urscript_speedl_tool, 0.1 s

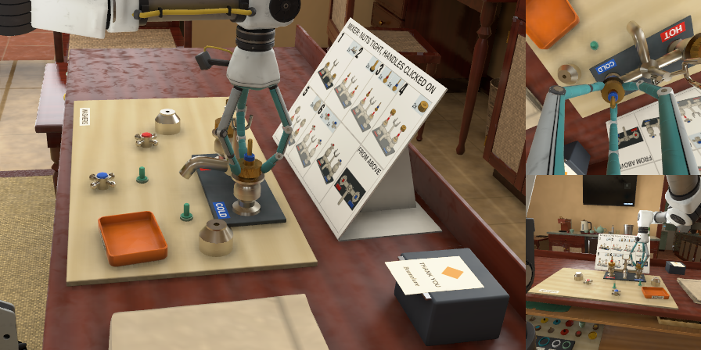R 5 520 1057, 0 100 0, 68 0 74, 39, tips 0 -26 199, 21 14 199, -23 14 199. Base. Camera 626, 3 45 89, 100 -6 0

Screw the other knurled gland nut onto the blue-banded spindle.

speedl(in_tool([0.000, 0.000, 0.000, 0.00, 0.00, 0.00]), a=5)
rq_move(218)
set_thumb([0.000, -0.100, 0.030])
set_index([0.130, 0.050, 0.050])
set_middle([-0.120, 0.100, 0.050])
set_base([0.000, 0.000, 0.00])
